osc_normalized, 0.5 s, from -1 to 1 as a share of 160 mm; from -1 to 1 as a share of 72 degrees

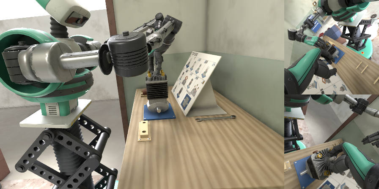R 421 97 211, 0 0 -100, -57 82 0, 13, tips 14 33 123, 24 62 125, 6 60 124, -10 41 63, -21 40 57. L 442 345 282, 0 -1 -100, 34 94 -1, 20, tips 15 -30 124, 24 -65 126, 7 -64 125, -10 -40 66, -21 -39 59. Base. Camera 374 -680 347, -4 95 -30, 100 1 -9

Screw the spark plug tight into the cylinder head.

[-0.010, 0.000, 0.013, 0.002, 0.005, -0.795, 1.00, 0.002, -0.041, 0.022, 0.001, 0.009, 0.008, -0.004, 0.012, 0.008, 0.001, 0.000, -0.027, -0.004, 0.006, -0.018, 0.000, 0.000, 0.000, 0.000, 0.000, 0.000, 0.58, 0.000, 0.000, 0.000, 0.000, 0.000, 0.000, 0.000, 0.000, 0.000, 0.000, 0.000, 0.000, 0.000, 0.000, 0.000, 0.000, 0.000, 0.000]
